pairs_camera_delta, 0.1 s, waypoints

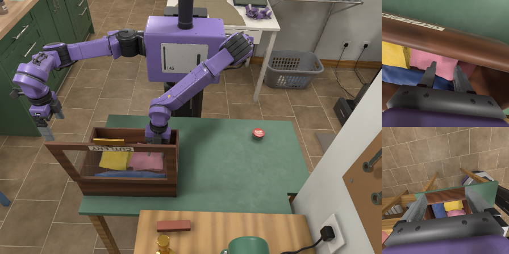R -478 -3 940, -4 68 73, 0 -73 68, 92. L -142 104 1090, -15 80 58, 99 10 12, 43. Base. Camera 931, 4 -68 -73

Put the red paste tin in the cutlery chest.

R: position x=+0 y=+0 z=+0 rotation rx=-0.4 ry=+0.1 rz=+0.0 | L: position x=+8 y=-3 z=-3 rotation rx=-0.1 ry=+2.1 rz=-1.9 grip=+5 | base forward=+0 left=+0 turn_left=+0.0
